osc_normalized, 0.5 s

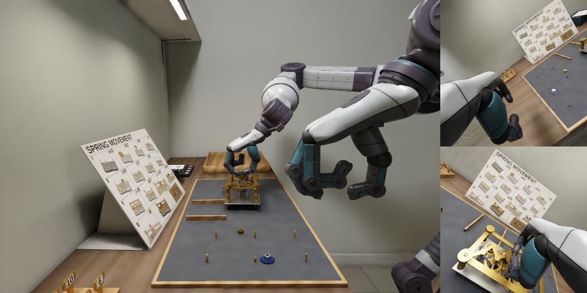R 753 -68 101, 7 -2 -100, 100 -4 7, 0, tips 25 42 133, 28 68 136, 9 56 79. L 637 472 211, 0 0 -100, -100 9 0, 18, tips 24 -31 133, 26 -85 135, 9 -54 93. Base. Camera 794 851 357, 3 -99 -16, -100 -2 -3

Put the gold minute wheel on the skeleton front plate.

[-0.004, -0.001, -0.014, 0.005, 0.000, -0.150, 0.99, 0.000, 0.000, 0.000, 0.000, 0.000, 0.000, 0.000, 0.000, 0.000, 0.000, 0.000, 0.000, 0.000, 0.000, 0.000, 0.70, 0.000, 0.000, 0.000, 0.000, 0.000, 0.000, 0.000, 0.000, 0.000, 0.000, 0.000, 0.000]
